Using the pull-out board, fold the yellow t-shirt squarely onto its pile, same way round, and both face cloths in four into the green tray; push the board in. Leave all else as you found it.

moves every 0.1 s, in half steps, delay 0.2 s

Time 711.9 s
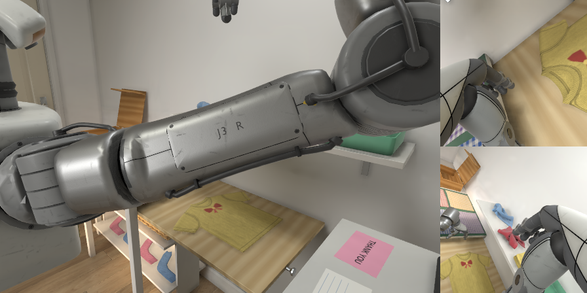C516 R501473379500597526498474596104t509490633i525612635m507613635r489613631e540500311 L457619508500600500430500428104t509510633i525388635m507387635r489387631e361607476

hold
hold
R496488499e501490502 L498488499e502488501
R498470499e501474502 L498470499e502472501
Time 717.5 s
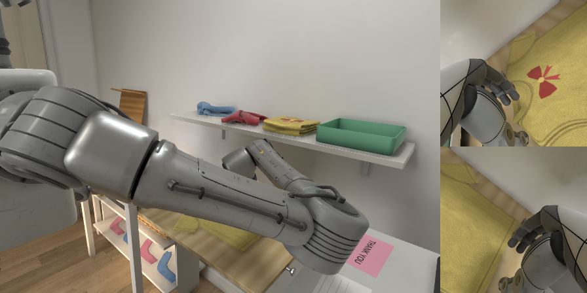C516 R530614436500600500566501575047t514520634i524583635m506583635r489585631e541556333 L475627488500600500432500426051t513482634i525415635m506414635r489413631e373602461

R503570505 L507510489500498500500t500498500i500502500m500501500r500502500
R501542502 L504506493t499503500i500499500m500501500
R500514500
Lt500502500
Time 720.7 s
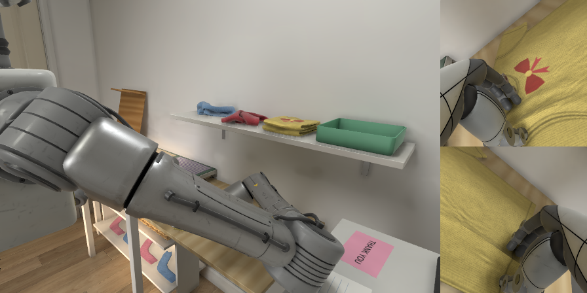C516 R530638437501600500567500574037t514523634i524576635m506575635r489575631e535569335 L477638486500600500433500426035t514476634i525425635m506424635r489426631e373604457

Rt501504500i500496500m500496500r500495500 Lt501497501i500505500m500504501r500505500
Rt501504500i500496500m500496500r500495500 Lt501496501i500505500m500504501r499505500
Rt501504500i500496500m500496500r500495500 Lt501495500i500506500m500505500r499505500
Rt501504500i500496500m500496500r500495500 Lt501494500i500506500m500505500r500505500
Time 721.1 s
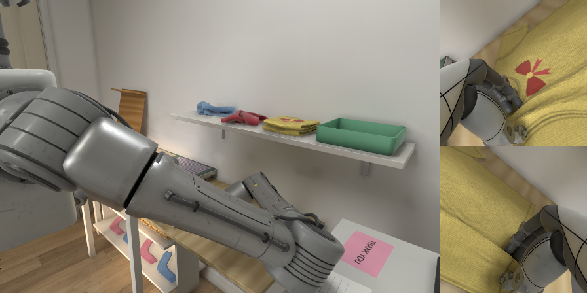C516 R530638437500600500567500574029t515526634i524572635m506571635r489568631e535569335 L477638486500600500433500426027t515472634i525430636m506429635r489432631e373604457

Rt501504500i500496500m500496500r500495500 Lt501494500i500506500m500505500r500505500
Rt501504500i500496500m500496500r500495500 Lt501495500i500506500m500505500r500505500
Rt501505500i500496500m500496500r500495500 Lt501494500i500507500m500505500r500505500
Ri500496500m500496500r500495500 Lt501494500i500507500m500505500r500505500
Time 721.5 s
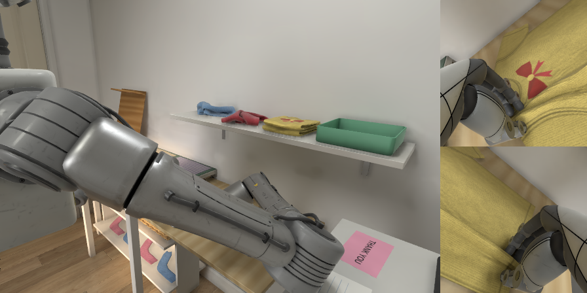C516 R530638437500600500567500574020t515530634i524567635m506566635r489562631e535569335 L477638486500600500433500426014t516466635i525437636m506435635r489439631e373604457

Rt501505500i500496500m500496500r500495500 Lt501494500i499507499m500505500r500505500
Rt501505500i500495500m500496500r500495500 Lt501493500i499507498m500505500r500505500
Rt501505500i500495500m500496500r500496500 Lm500506499
Rt501505500i500495500m500496500 Lt501497499i499504499m500507499
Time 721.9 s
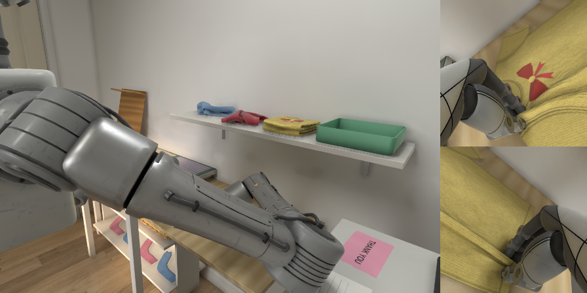C516 R530638437500600500567500574011t516535634i524562635m506561635r489555632e535569335 L477638486500600500433500426003t516462635i526443637m506441636r488445632e373604457

Rt501506500i500494500m500495500 Lt501492498m500503499
Rt501506500i500494499m500495500 Lt503476492i497512495m500506496
Ri500494499m500495500 Lt505462484i495519492m499510494
Rt501511497i499494498m500497498 Lt507453475i493525487m499513492
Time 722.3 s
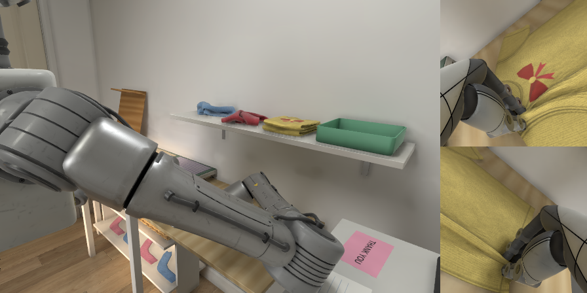C516 R530638437500600500567500574003t516538635i525557636m506557636r489551632e535569335 L477638486500600500433500426002t516462636i525445636m506444637r489448631e373604457

Rt503527490i496485494m500492496 Lt507454475
Rt506541480i494479490m499488493 Lt507454476i493525488
Rt506545477i493476488m499486493 Lt506454476
Rt506544477 Lt506454476
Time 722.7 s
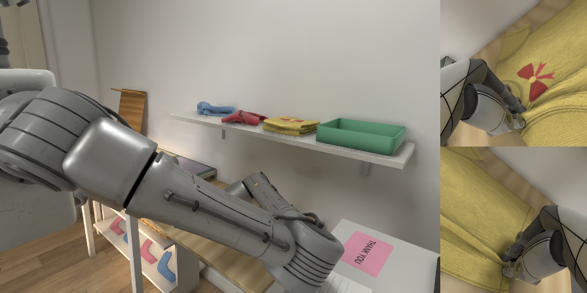C516 R530638437500600500567500574000t516539636i525554636m507556636r489551632e535569335 L477638486500600500433500426000t517460636i526444636m507442636r489448631e373604457

Rt506544477 Lt507454476
Rt506545477m496486493 Lt507454476
Rt506545477 Lt507454476
Rt506545476m496485492 Lt507454476
Rt506545476 Lt507454476
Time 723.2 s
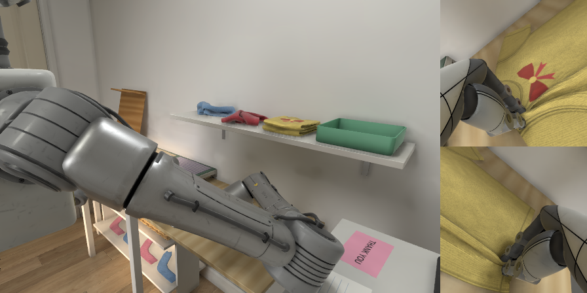C516 R530638437500600500567500574000t517540635i526553635m510556636r489551632e535569335 L477638486500600500433500426000t517460636i525445636m508443636r489448631e373604457

Rt506545476 Lt507454476
Rt506545476 Lt507454476
Rt506545476 Lt507454476
Rt506544476 Lt507454476
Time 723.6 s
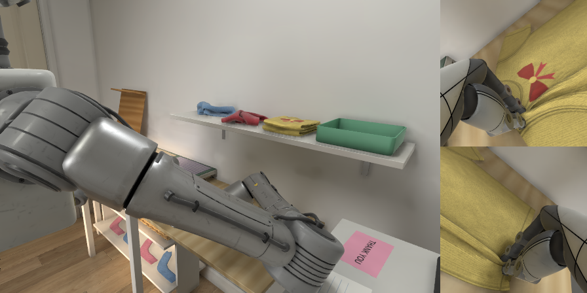C516 R530638437500600500567500574000t517540635i526553635m503553635r489550631e535569335 L477638486500600500433500426000t517460636i525445636m508443636r489448631e373604457

Rt506544476 Lt507454476
R499502498t506544476 L498502499t507454476
R499496498t506544476 L498496499t507454476
R498490499t506544476 L498490499t507454476
R498484499t506544476e500500500 L498484499t507454476
R499478498t506544476 L498476499t507454476
R497466495t506544477 L497464497t507454476
R495454495t506544477 L493456496t507454476
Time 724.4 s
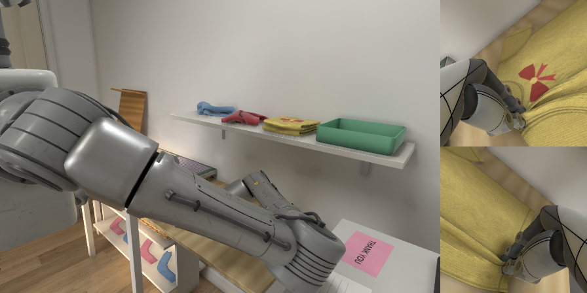C516 R530637437500600500567500574000t517541635i526553635m503553635r489550631e535568335 L477637486500600500433500426000t517460636i525445636m508443636r489448631e373604457

R495450495t506544477 L493450496t507454476
R496450493t506544477 L493450496t507454476
R496450493t506544476 L495450497t507454476
R494456492t506543476 L495456497t507454476
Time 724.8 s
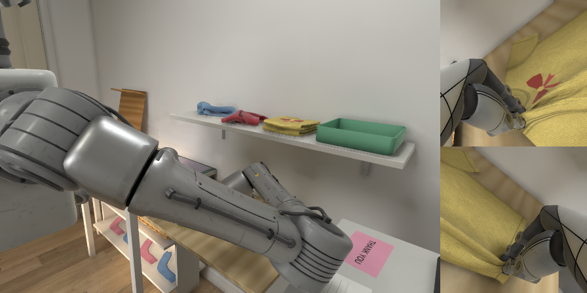C516 R530629436501600500567500574000t517541635i526554636m503553635r489550631e537565334 L476629486500600500433500426000t517460636i525445636m508443636r489448631e374603459

R495474497t506543476 L496474499t507454476
R499490498t506543476 Lt507454476
Rt506543476 L498498499t507454476
Rt506543476 Lt507454476
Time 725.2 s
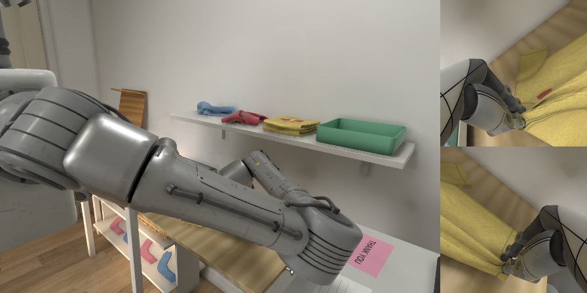C516 R529620435501600500567500574000t517541635i526554636m503553635r489550631e539561333 L475620485500600500433500426000t517460636i525445636m508443636r488448631e376602461

Rt506543476 Lt507454476
Rt506543476 Lt507454476
Rt506543476 Lt507454476
Rt506543476 Lt507454476
Rt506543476 Lt507454476
R495488497499500502500t506543476 L495488497t507454476
R492470492t506543476 L490470491499500502500t507454476e505490512
R489454487498500501500t506543476e507484498 L487454488498500501500t507454476
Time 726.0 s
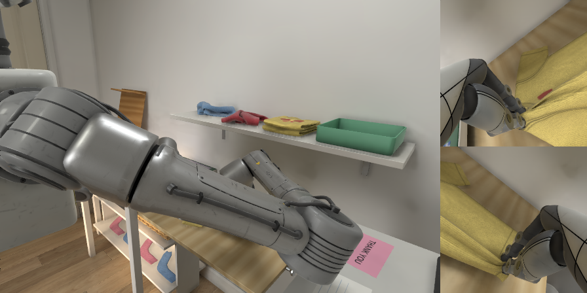C516 R529620435500600500567500574000t517541635i526554636m503553635r489550631e539561333 L475620485500600500433500426000t517460636i525445636m508443636r488448631e376601461

R485450486498500501500t506543476 L485450486497500503500t507454476
R485450486497500503500t506543476 L483452485497500503500t507454475
R487450486497500503500t506543476 L485450486497500503500t507454475
R488450484495500503500t506543476 L485450486497500503500t507454476m498514493
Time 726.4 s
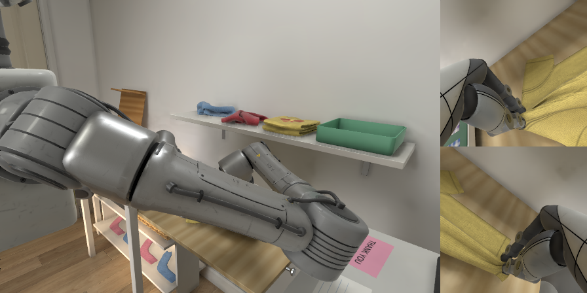C516 R527613433499600499567502574000t517541635i526554636m503553635r489550631e540558332 L473613483499600499433498426000t517460636i525445636m508443636r488448631e377600463

R488450484495500503500t506543476 L486450484497500503500t507454476
R487448486t506543476 L485450486497500503500t507454476
R485450486497500503500t506543476 L485450486495500503500t507454475
R485450486t506543476 L485450486t507454475
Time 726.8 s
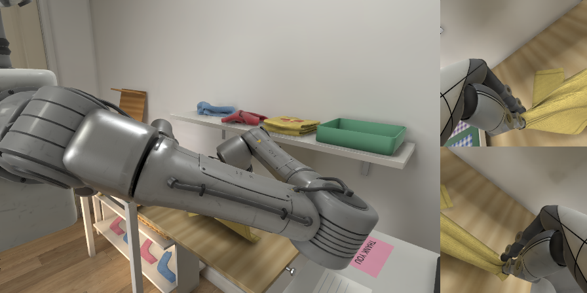C516 R525603430497600497567505574000t517541635i526554636m503552635r489550631e543552332 L470603480497600497433496426000t517460636i525445636m509443636r488448631e380598464

R486450484495500503500t506543477e505480503 L484450483497502503500t507454475e522480518
R484448483495500503500t506543477 L486446484497502503500t507454475e506452555
R484448483t506543476 L484446483497500503500t507454475e487420592
R484448483495498503500t506543476 L481448485497500503500t507454475e479404598
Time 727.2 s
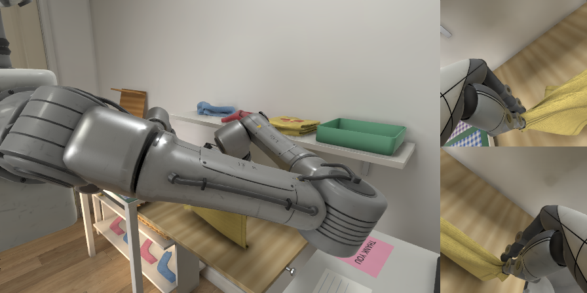C516 R522593427495600495567507574000t517541635i526554636m503552635r489550631e544547331 L467593477496600495433493426000t517460636i525445636m509443636r489448631e384596467

R484448483t506543476 L481448485495500503500t507454475e482402584
R484448483497500503500t506543476 L483448485495500503500t507454475e488406569
R484448481497500503500t506543477 L484448483495500503500t507454475i493525487e493412558
R486446484495500503500t506543477 L482448483495500503500t507454475e498416549
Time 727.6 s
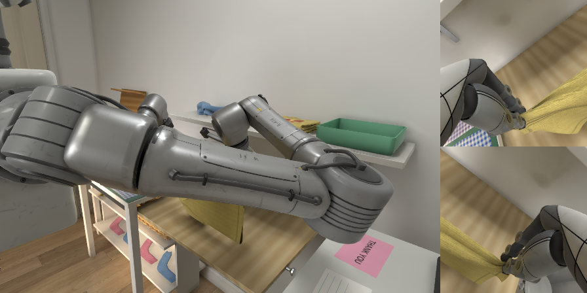C516 R519582424493599492567510574000t517541635i526554636m503552635r489550631e546541332 L464582474493600493433491426000t517460636i525445636m509443636r489448631e381578484

R484448483t506543477 L482448483495500503500t507454475e497418543
R487460486498500501500t506543476 L485458486t507454475e499438529
R492478492t506543476 L492476492498500501500t507454475m496515492e500466515
Rt506543477m502488494 L497494497t507454475e499492504
